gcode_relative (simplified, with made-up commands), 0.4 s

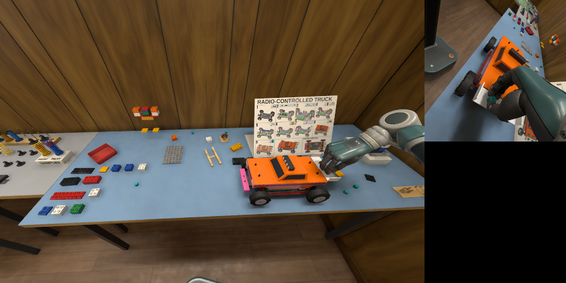R 541 -353 955, -1 3 -100, -24 97 3, 8, tips 15 34 124, 24 57 125, 6 59 125, -10 40 59, -21 40 53. Base. Camera 136 12 1395, 72 16 -67, 21 -98 0

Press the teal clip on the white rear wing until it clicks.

G91 G1 X0.0 Y-0.5 Z0.4 A0.0 B0.0 C0.0 S7.7
M100 (thumb) -1.1 -11.0 3.0
M100 (index) 0.5 6.9 2.2
M100 (middle) 0.4 5.3 2.3
M100 (little) -0.6 -0.2 0.1
